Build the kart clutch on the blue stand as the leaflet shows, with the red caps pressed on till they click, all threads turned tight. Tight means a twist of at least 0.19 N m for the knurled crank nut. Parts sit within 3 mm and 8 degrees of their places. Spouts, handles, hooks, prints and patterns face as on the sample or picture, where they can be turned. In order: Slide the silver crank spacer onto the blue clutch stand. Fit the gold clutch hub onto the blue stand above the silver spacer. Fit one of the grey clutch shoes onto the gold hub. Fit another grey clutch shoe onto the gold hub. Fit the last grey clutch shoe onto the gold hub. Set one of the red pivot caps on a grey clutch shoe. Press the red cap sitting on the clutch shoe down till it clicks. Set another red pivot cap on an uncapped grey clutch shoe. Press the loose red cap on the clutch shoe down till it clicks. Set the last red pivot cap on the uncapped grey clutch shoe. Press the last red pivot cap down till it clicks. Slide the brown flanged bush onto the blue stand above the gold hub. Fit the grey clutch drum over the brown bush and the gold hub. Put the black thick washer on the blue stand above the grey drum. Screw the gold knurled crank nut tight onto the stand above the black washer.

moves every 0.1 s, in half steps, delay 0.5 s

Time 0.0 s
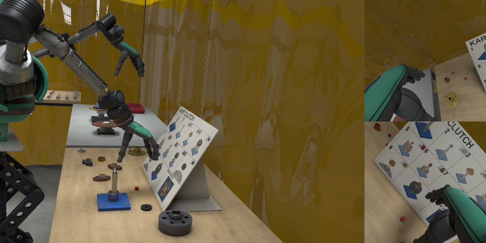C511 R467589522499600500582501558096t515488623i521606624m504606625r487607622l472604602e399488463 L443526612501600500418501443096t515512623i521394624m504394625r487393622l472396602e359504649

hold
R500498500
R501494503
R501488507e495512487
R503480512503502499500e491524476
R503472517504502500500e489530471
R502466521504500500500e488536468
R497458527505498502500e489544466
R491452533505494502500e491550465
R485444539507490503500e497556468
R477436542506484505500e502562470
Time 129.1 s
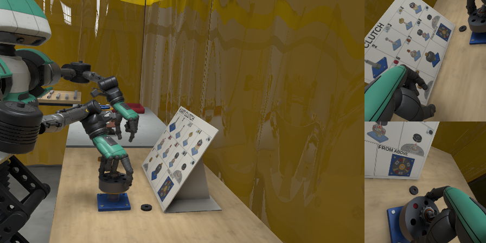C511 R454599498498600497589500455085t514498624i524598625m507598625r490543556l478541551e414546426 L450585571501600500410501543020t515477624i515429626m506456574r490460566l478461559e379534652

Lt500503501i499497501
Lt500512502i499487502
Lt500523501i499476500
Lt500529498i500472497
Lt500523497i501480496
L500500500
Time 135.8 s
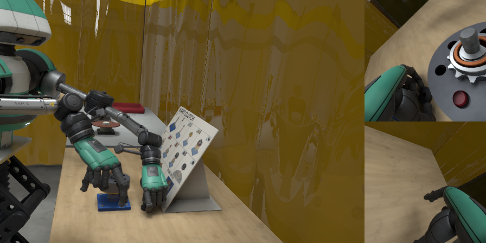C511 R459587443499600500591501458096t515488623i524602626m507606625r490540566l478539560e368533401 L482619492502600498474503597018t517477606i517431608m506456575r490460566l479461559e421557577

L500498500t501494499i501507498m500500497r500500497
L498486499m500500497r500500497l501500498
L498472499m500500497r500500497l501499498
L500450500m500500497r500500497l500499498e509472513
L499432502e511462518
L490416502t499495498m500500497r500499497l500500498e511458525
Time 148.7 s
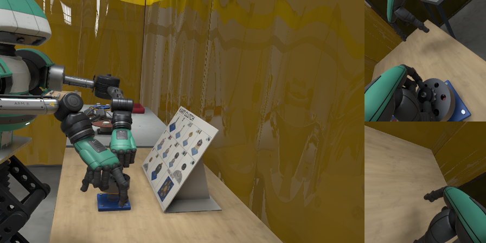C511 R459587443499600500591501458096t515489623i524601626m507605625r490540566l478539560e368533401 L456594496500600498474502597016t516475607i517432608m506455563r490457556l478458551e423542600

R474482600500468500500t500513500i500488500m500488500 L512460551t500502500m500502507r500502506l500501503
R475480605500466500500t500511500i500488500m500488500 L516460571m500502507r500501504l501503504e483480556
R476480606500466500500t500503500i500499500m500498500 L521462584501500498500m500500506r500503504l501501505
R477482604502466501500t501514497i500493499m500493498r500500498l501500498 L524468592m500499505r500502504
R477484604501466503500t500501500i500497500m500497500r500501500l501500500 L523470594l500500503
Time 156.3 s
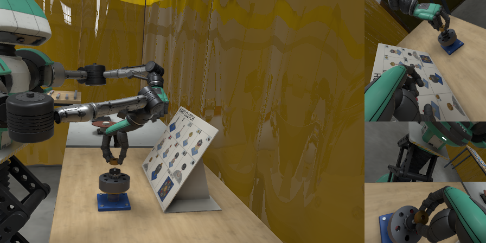C511 R454585498500600501410500543021t515528625i524565625m506564625r490542556l478542551e420542432 L475567573502600500474501597023t516480607i516426607m506456574r490460566l479461560e400534639

R502500501
R504502502
R502504501
R500508500
R498510499
R500508500
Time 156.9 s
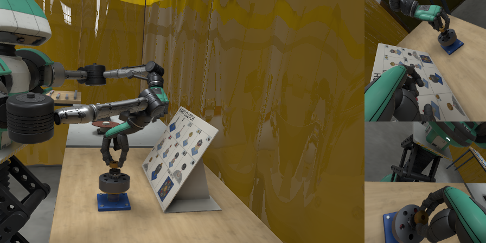C511 R454586497500600500410500543021t515528625i524565625m506564625r490542556l478542551e420542433 L475567573502600500474501597023t516480607i516426607m506456574r490460566l479461560e400534639

R500498500
Rt500514496i499493498m500494498r500501500
hold
hold
hold
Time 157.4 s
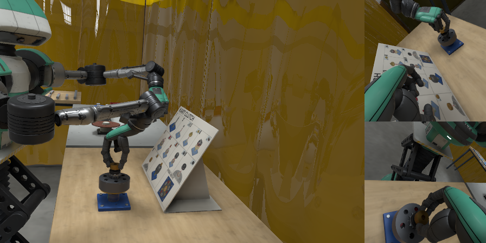C511 R454587497500600500410500543021t515528624i524565625m506563625r490542556l478542551e420543433 L475567573502600500474501597023t516480607i516426607m506456574r490460566l479461560e400534639

hold
R498500499500514500500
R496500498500528500500
R496500498500534500500
R498500499500536500500
R497498501500536500500
R497498501500536500500
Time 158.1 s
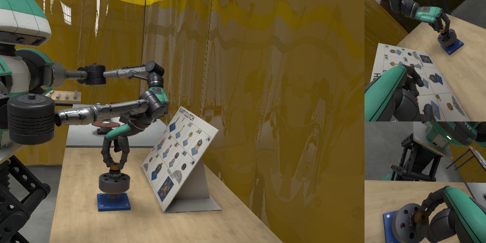C511 R454587497500600500410500544021t515528624i524565625m506564625r490543556l478542551e419543432 L475567573502600500474501597023t516480607i516426607m506456574r490460566l479461560e400534639

R497500501501538498500
R498500499501536498500t503511497i499496499m500495498
R503500493502522501500t501504500i500499500m500498500
R510502487t500499500i500501500m500501500
R520504494t500498500i500501500e506492505
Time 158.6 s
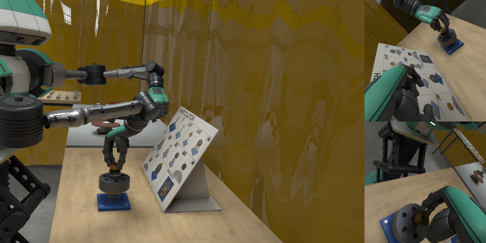C511 R454587497500600499429501570022t513527624i524564625m506564626r490543556l478542551e414543425 L475567573501600500474501597023t516480607i516426607m506456574r490460566l479461560e400534639

R530504502t500497500i500500499m500500499e517494516
R537504501t500496500i499499499m500500499
R538502493t500494500i499499499m500506500r500499501l500499501
R532502482t501495500i498499499m500507500r500500503l500500503
R524502471i499497499r500498506l500499504
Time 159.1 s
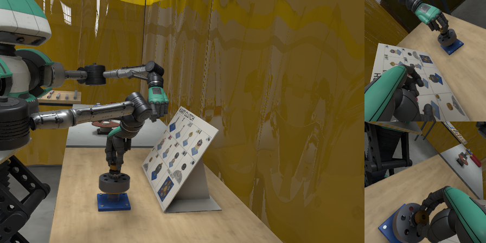C511 R455587497500600500445500583025t513528624i524569626m506567626r490543556l478542551e411543423 L474567574502600500474501597023t516480607i516426607m506456574r490460566l479461560e400534639

R509502465t502499500r500499503l501498506
R495502463i501495500r500497504
R480500467498498499500i501496500r500498503l500500502
R469500471i503498500r500499503l500500502
R464502477i502503500r500500502
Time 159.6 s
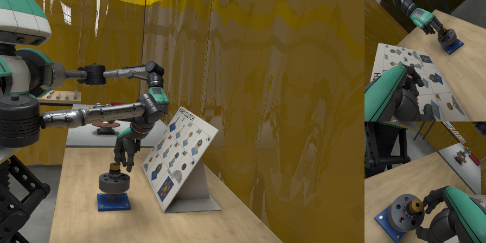C511 R463587496500600500445499584039t513521624i523578625m506572626r490543558l478542553e415543426 L475568574501600500474501597023t516480607i516426607m506456574r490460566l479461560e400534639

R462504483i502504501
R461506493r500501502
R463508505m502509502l501499501
R468508518m502512503
R476506529i499500500m502515504
